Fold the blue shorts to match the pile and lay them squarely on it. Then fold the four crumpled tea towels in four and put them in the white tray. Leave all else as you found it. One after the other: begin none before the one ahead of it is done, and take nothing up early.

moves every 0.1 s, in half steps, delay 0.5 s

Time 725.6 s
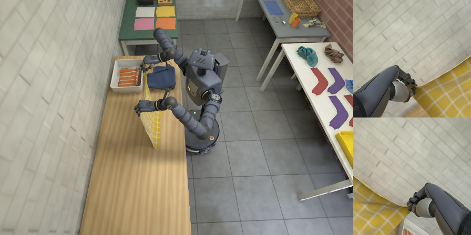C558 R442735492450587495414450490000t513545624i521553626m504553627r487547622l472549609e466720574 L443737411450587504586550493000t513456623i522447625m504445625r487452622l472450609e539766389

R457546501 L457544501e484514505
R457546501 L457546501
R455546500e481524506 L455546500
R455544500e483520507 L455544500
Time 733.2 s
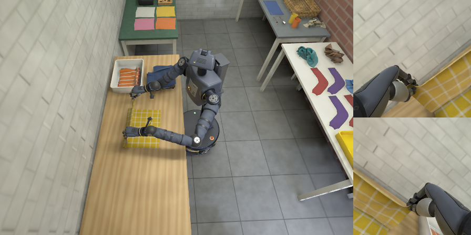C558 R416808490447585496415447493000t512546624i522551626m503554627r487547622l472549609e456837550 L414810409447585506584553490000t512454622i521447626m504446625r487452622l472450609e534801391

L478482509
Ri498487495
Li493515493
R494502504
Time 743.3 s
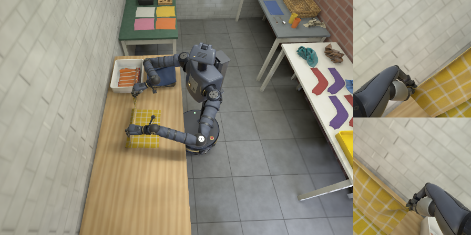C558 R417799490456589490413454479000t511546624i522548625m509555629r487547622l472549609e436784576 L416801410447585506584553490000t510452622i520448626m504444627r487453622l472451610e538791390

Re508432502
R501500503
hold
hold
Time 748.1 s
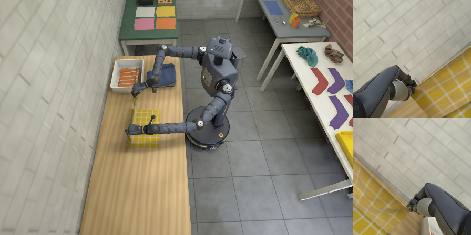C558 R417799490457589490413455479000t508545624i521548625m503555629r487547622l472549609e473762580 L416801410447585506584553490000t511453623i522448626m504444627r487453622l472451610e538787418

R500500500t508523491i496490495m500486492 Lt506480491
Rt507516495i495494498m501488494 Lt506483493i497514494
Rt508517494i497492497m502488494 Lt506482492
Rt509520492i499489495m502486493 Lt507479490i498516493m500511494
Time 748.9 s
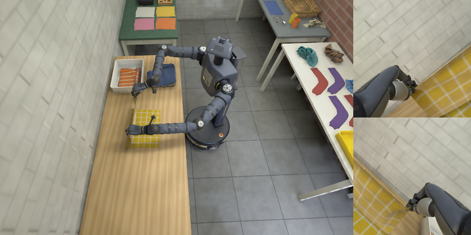C558 R417799489457589490413455479000t508547624i521548625m503555629r487547622l472549609e473762580 L416801410447585506584553490000t510452623i521447626m504444627r487453622l472451610e538787418

Rt507521492i496491496 Lt507479490i497517493m501511495
Rt508524490i495490495m501485492 Lt508476488i498518492m501511494
Rt508527488i496487494m501484492 Lt509474487i499520491m502512494
Rt508523490i496489495m500485493 Lt506477489i496517492m501512494
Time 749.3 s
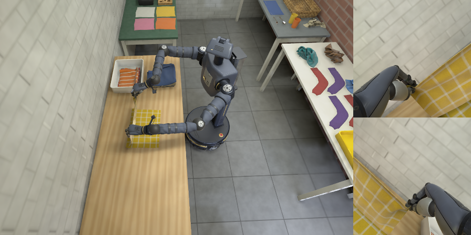C558 R417799489457589490413455479000t510547624i524546624m504556629r487547622l472549609e473762580 L416801410447585506584553490000t511451622i522448626m504444627r487453622l472451610e538787418

Rt506515495i496493497m499487494 Lt506485494i497513495m501509496
Rt507516494i497492496 Lt505488496i498512496
Rt509520492i499489495m502486493 Lt506485494i499514494
Rt509522492i499488495 Lt506482493i497514494m501510495
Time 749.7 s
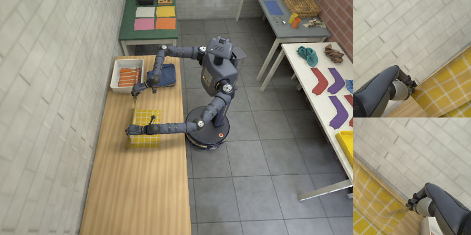C558 R417799490457589490413455479000t510547624i524546624m505556629r487547622l472549609e473762580 L416801410447585506584553490000t511452623i523448626m503444627r487453622l472451610e538787418

Rt509525490i499487494m502485493 Lt507479491i497516494m501511495
Rt510528488i498486493m503484492 Lt507476489i497518492m501512494
Rt510530486i497484493 Lt508474487i498520491
Rt511532484i499483491m503483491 Lt508472486i498521491m502513493
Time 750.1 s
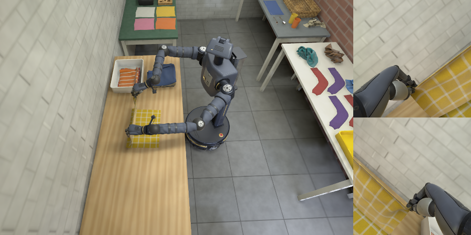C558 R417799489457589490413455479000t508547624i521547625m502555629r487547622l472549609e473762580 L416801410447585506584553490000t511453623i523448626m503445627r487453622l472451610e538787418

hold
Rt510531485 Lt508473486
Ri498484492
hold
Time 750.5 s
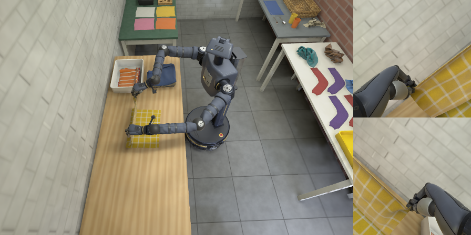C558 R417799489457589490413455479000t508547624i520547625m503555629r487547622l472549609e473762580 L416801410447585506584553490000t511452623i522448626m502445627r487453622l472451610e538787418

hold
hold
hold
hold
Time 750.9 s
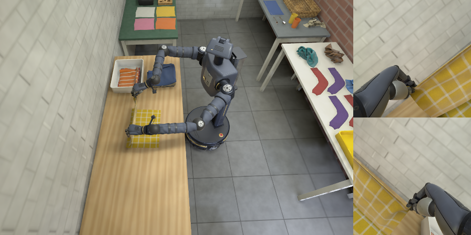C558 R417799489457589490413455479000t509548624i521547624m504555629r487547622l472549609e473762580 L416801410447585506584553490000t510452623i520447626m502445627r487453622l472451610e538787418

hold
hold
R508510502499502502500 L506510501
R515522501500506504500 L513520502
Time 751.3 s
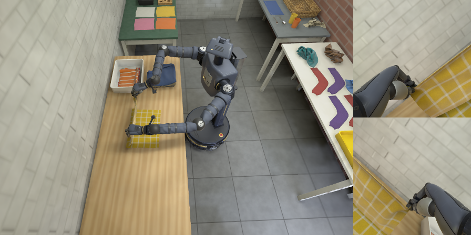C558 R417799489457589490413455479000t509548624i521547624m504555629r487547622l472549609e473762580 L416801410447585506584553490000t510452623i520447626m502445627r487453622l472451610e538787418

R524536501499508506500 L521534502
R531546500499510511500t509528487i498485493m501484492 L529542501501500503500
R536552500499512511500t509525489i498487494 L532548503
R538552501499512511500t508517494i499491496m501487494e500526478 L532546503
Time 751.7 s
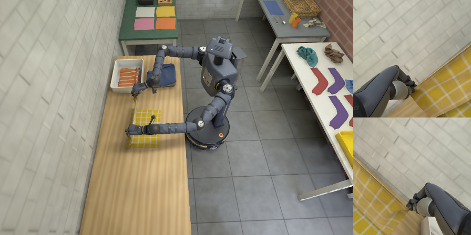C558 R417799489456589490413455480000t509548624i521547624m504555629r487547622l472549609e473762580 L416801410447585506584553490000t510452623i520447626m502445627r487453622l472451610e538788417

R536548500497508510500t507515495i499493497e500526482 L534546504501498503500
R536550500498504508500i498493497e500528487 L535546502
R538548499499502506500 L536546500502500505500
R538550499501502507500 L536546500501502507500t508476488i499519491m502512494
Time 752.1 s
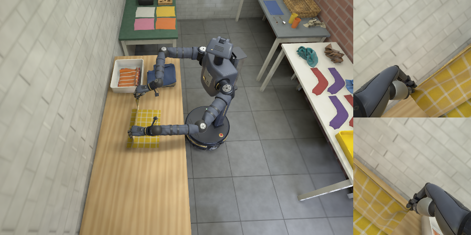C558 R422807490450587492415450486000t509548624i521547624m504555629r487547622l472549609e472768577 L421809411446584506583554490000t510452623i520447626m502445627r487453622l472451610e545794413

R537548498501500507500 L537544498501500507500t508474487i499520491
R537544498500500504500e504526484 L537540498502500505500t508477489i499519492m502511494
R522526500e503512486 L524524501t507479491i498518493m503511495
R509508500 L509508500t506487495i499513495m502509496
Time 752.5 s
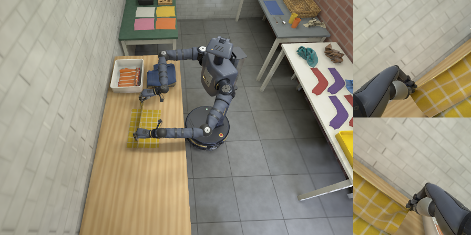C558 R430818490445583493418444491000t509547624i522546624m504555629r487547622l472549609e473774574 L428819411445583506583556491000t510452623i520447626m502445627r487453622l472451610e554800410

R500502500500500500500 Lt506489496i500512495m502508496
hold
hold
hold
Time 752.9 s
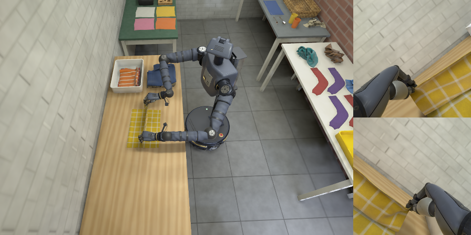C558 R437827489441580494420441491000t509547624i522546624m504556629r487547622l472549609e473779571 L436828411441580507580560491000t510452623i520447626m502445627r487453622l472451610e562805408

hold
R500498500
hold
hold
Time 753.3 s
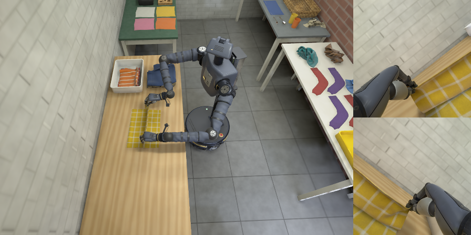C558 R437827489441580494420441491000t509547624i522546624m504556629r487547622l472549609e473779571 L436828411441580507580560491000t511453624i523448626m504445627r487453622l472451610e562806408

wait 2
R518520500500500504500 L515518501499500502500
R536538500499500506500 L531536500499500506500
R543546499499500506500t507517494i498492497 L541544498501500507500t506486495i497512496
R543542499499500506500t507515495i498493497e507528481 L542540496501500507500t505487496i498511496
R545542500499500506500m500487494e509528478 L543540499500500504500i498511496
R546540498499500506500e510528476 L543540499500500504500
R546538498500500504500 L544536497502500505500
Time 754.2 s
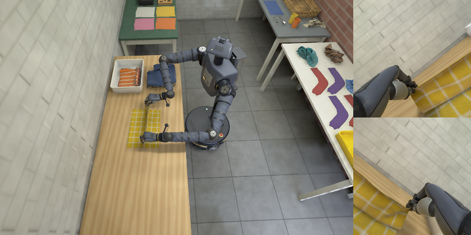C558 R440830489440579494421439491000t509547624i522546624m504556629r487547622l472549609e474782569 L438831411440580507579560491000t511453624i523448626m504445627r487453622l472451610e566808408

R546536498500500504500 L546534498502500505500t506485495i498514495m501511496
R538528499500500504500 L538528499500500504500t505487495i498513495m501510496
R529520501 L527520500
R515510501 L513510502t505485495i497513495m501511495
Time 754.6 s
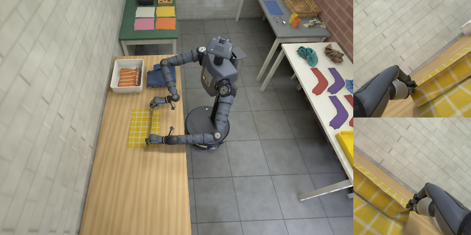C558 R449839489436577493424436491000t509547624i521547624m504556629r487547622l472549609e476788565 L447839410436577507576564491000t511452624i522447626m504444627r487453622l472451610e576814408

hold
L502500501502500501500
hold
L500500500500500500500
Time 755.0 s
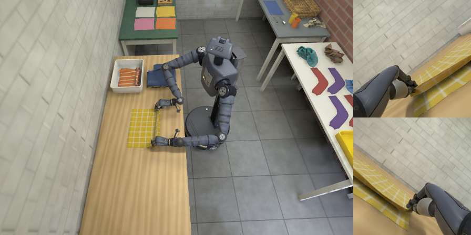C558 R458846489433574492426433491000t508547624i521547624m503555629r487547622l472549609e478794561 L456846410434575507574567491000t511453624i523448626m504445628r487453622l472451610e584820411

hold
hold
hold
hold
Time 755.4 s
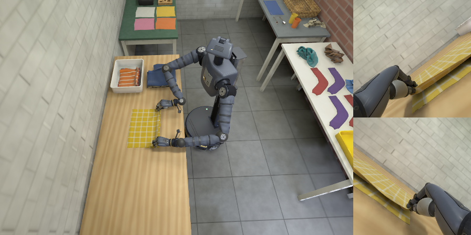C558 R459847489434574492426433491000t508547624i521547624m503555629r487547622l472549609e478795561 L457847410433574508574567492000t511453624i524448626m504445628r487453622l472451610e585821411

hold
Rt508510497i499496498m501490495r500502500l500502500 Lt505490497i497509497m500508496r500498500l500498500
R502500501t507499499i500504500m501497496r500507500l499506500 L502500501t504501499i498500499m500502497r500493500l499494500
Rt507491500i500510501m501501496r500508500l499508500 Lt504509500i498495499m500498497r501494499l500492500
Rt508489501i500513502m502501497r500508500l500509500 Lt505511500i499492500m501497497r500492500l500490500
Rt509488501i500512501m501500496r500505500 Lt505510500i499491500m501498498r500494500l501495500
Rt507492501i500508501m501500498l501504500 Li499495499l500497500
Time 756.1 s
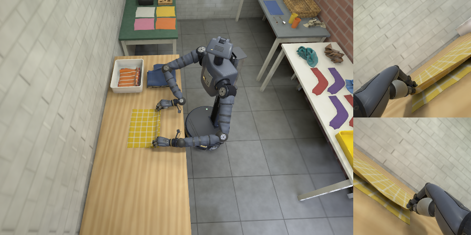C558 R459847489434574492426433491000t508547624i521547624m503555629r487547622l472549609e478795561 L456847410433574507574567491000t511453624i524448626m504445628r487453622l472451610e584821411

Rt501498500i500501500 Lt500501500i499501499
R500500500t498498500i500501500m500503501r500504500l500504500 Lt499502500i500500499m500497500r500497500l500496500
Lr500497500
Rt499497500i500503500m500505501r500505500l500505500 Lt500504500i500496500m500496500r500496500l500495500
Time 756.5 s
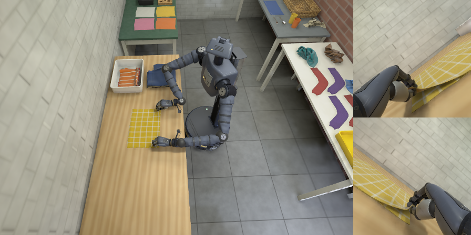C558 R459847489434574492426433491004t514538624i521556625m504557626r487556622l472558609e478795561 L457847410433574507574567491004t515462624i521443626m504443625r488445621l472442610e585821411

R502500501t500497500i500503500m500504500r500504500l500504500 Lt500504500i500496500m500496500r500496500l500496500
Rt500497500i500503500
L502500501
Rt500497500i500503500m500503500r500503500l500503500 Lt500504500i500496500m500496500r500496500l500497500
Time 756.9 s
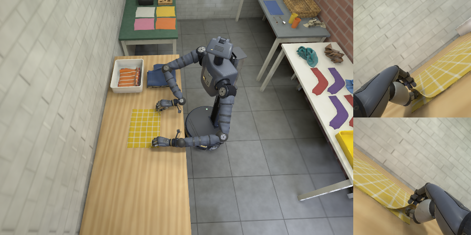C558 R459847489434574492426433491011t516534624i521560625m504559625r487559622l472562609e478795561 L457847410433574507574567492010t515466624i521441625m504441625r487441621l472439610e585821411

Rt500497500i500503500m500504500r500503500l500503500
Rt500497500r500503500
Lt500501500
Rt500497500i500503500m500503500r500503500l500503500 Lt500503500i500497500m500497500r500497500l500496500
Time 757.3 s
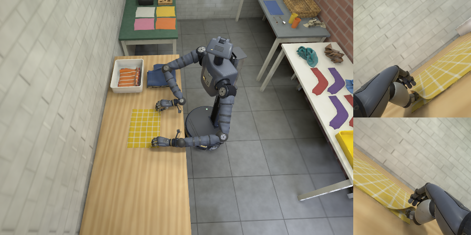C558 R459847489434574492426433491018t515530624i521564625m504563625r487564622l472566609e478795561 L457847410433574507574567491018t515470624i521437625m504436625r487436621l472434610e585821411

R502500501t500497500i500504500r500503500l500503500 L503498499r500497500
Rt500497500i500503500l500503500
hold
Rt500496500i500503500m500503500r500503500l500503500 Lt500504500i500496500m500497500r500496500l500497500
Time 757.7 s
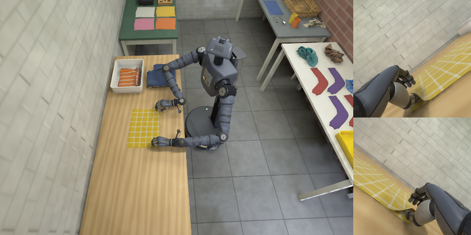C558 R459847489434574492426433491025t515527624i521566625m504567625r487567622l472569609e478795561 L457847410433574507574567491025t515473624i521433625m504433625r487433621l472431610e585821411

Rm500504500r500504500l500503500
Rr500503500l500503500
R503498499
L502500501
R504498506501498494500 L508498497
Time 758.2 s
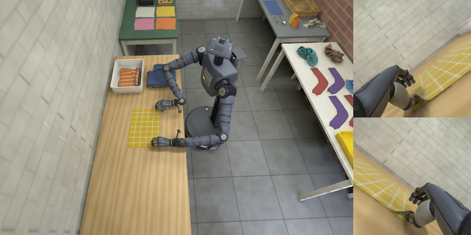C558 R460847489434574492426433491032t515523624i521570625m504570625r487571622l472573609e478795561 L457847410433574507574567491032t515476624i521430625m504430625r487429621l472427610e585821411

R507496513502496483500 L517496493
R510494516503496477500e488480530 L521494490
R510492516503496477500 L522494491
R508492515503496477500 L521494488
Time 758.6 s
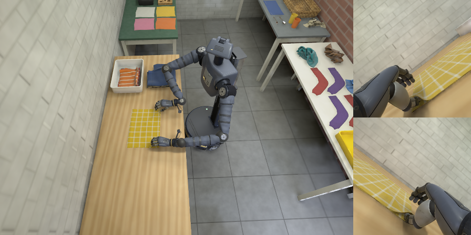C558 R460847489434575492426434491037t515521624i521573625m504573625r487574622l472575609e478795561 L457847410433574507574567492037t515479624i521427625m504427625r487426621l472425610e585821411

R508496515503496477500 L521498488
R510496516503496477500 L521496490
R508492515504496478500 L521494490e520488492
R501480512504494478500 L518482487498498495500e516458472
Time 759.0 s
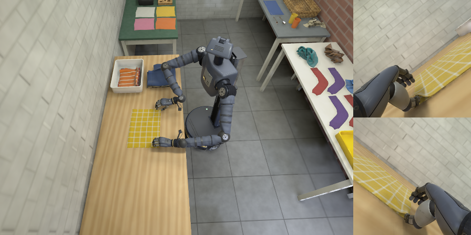C558 R462846492445583492418445488037t515521624i521573625m504573625r487574622l472576609e476792566 L461845408433574507574567492037t515479624i521427625m504427625r487426621l472425610e589820410

R495468506504494478500 L513470487499498488500e509424455
R491462504504494478500 L512464484499496484500e504406451
R489462504504494478500 L514464485499496484500e503406459
R489462504504494478500 L517464484499496484500e504422470
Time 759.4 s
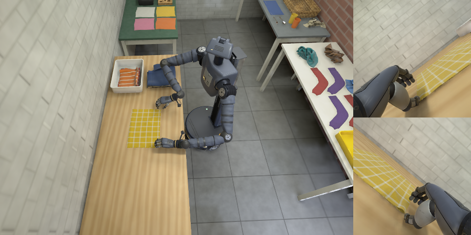C558 R465845495460592493410460484037t515521624i521573625m504573625r487574622l472576609e474789573 L466845406433574507574567491037t515479624i521427625m504427625r487426621l472425610e593819409

R490462502505494480500 L514464485498496486500e504444482
R495474502504496488500 L509478491498496490500
L504492497500498496500
R500500500
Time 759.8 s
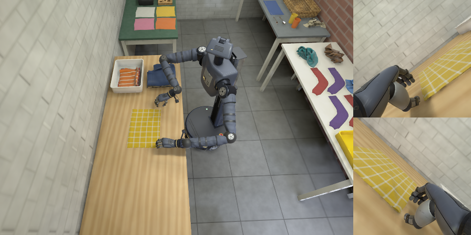C558 R464838496476597495405476479037t515521624i521573625m504573625r487574622l472576609e473783580 L469838403441581505580559493037t515479624i521427625m504427625r487426621l472425610e595802400

hold
L500500500
B509500498
B523500494
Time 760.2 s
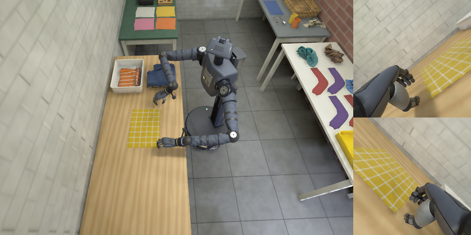C558 R463833496486599497404485476037t515521624i521573625m504573625r487574622l472576609e472779582 L471834400447585503585553494037t515479624i521427625m504427625r487426621l472425610e596794398

R494502499499500497500 B537500490
B542500488
R494504499 B538500489
B524500492
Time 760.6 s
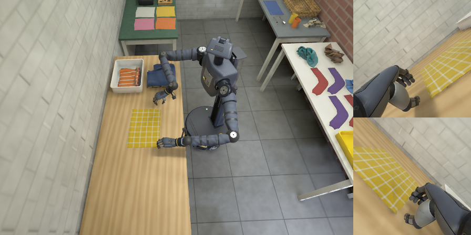C558 R462832496485599497404485476037t515521624i521573625m504573625r487574622l472576609e471779582 L471833400447585503584553494037t515479624i521427625m504427625r487426621l472425610e594794397

B510500500
B504500515
B507500533
R500500496 L500502496 B513500550
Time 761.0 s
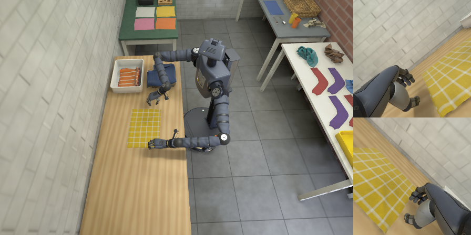C558 R443834494487599497403487479037t515521624i521573625m504573625r487574622l472576609e458779580 L448835398448585505585553491037t515479624i521427625m504427625r487426621l472425610e575794392

L495508493 B517501561
L498504495 B519501566
R503498499 B518501565
L505496503 B516501559
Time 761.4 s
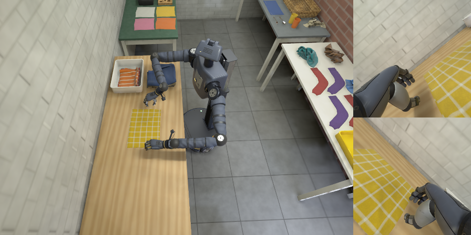C558 R444832489486599496404485475037t515521624i521573625m504573625r487574622l472576609e452779575 L453833393447585502584553495037t515479624i521427625m504427625r487426621l472425610e577794391

B513501548
R499500502 B510500532
R498500504 L496500503 B505500514
L496498504
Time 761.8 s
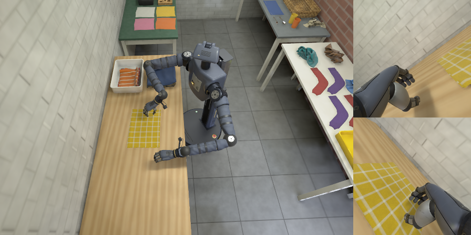C558 R446833462487599494410486458037t515521624i521573625m504573625r487574622l472576609e439779548 L473834369448585493584553511037t515479624i521427625m504427625r487426621l472425610e596794391

R499498506
hold
hold
hold
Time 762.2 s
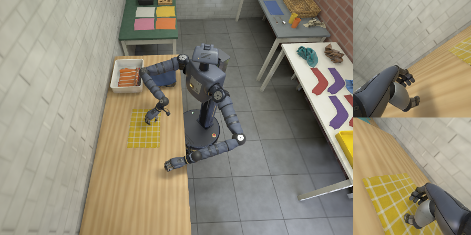C558 R450833447488599493415486449037t515521624i521573625m504573625r487574622l472576609e434779533 L486834358448585488583553520037t515479624i521427625m504427625r487426621l472425610e606794393

hold
hold
hold
Le498482495
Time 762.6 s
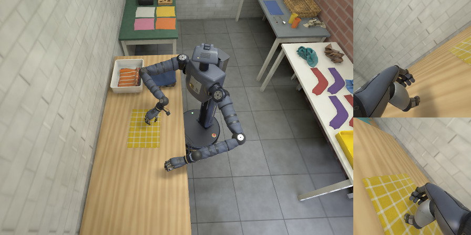C558 R450833448488599492415486449037t515521624i521573625m504573625r487574622l472576609e434779533 L486834359449585487583553519037t515479624i521427625m504427625r487426621l472425610e606794393

Le494470490
Le496466491
Le493472492
Le495472493
